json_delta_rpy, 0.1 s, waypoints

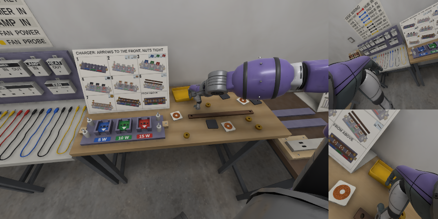R 449 -396 48, 0 0 -100, 94 -33 0, 33, tips 15 14 109, 15 80 110, 6 43 74, -10 41 66. L 240 360 377, 0 0 -100, -100 0 0, 96, tips 15 12 123, 21 -106 124, 4 -106 125, -13 -107 122. Base. Head -32 49. Camera 149 -41 501, 56 -35 -75, -53 -85 0

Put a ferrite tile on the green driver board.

{"right": {"position": {"x": -6.3, "y": -29.2, "z": 2.3}, "rotation": {"roll": -0.1, "pitch": 0.0, "yaw": -2.3}, "grip": 0.36, "thumb": {"thumb_x": -0.5, "thumb_y": 0.5, "thumb_z": 0.5}, "index": {"index_x": -0.2, "index_y": -0.2, "index_z": -0.1}, "middle": {"middle_x": 0.0, "middle_y": 0.0, "middle_z": 0.1}, "ring": {"ring_x": 0.0, "ring_y": 0.0, "ring_z": 0.1}}, "left": {"position": {"x": 0.3, "y": 0.1, "z": -0.3}, "rotation": {"roll": 0.1, "pitch": 0.0, "yaw": 0.0}}, "base": {"forward": 0.3, "left": 0.3, "turn_left": 0.0}, "head": {"pan": 0.1, "tilt": -0.1}}
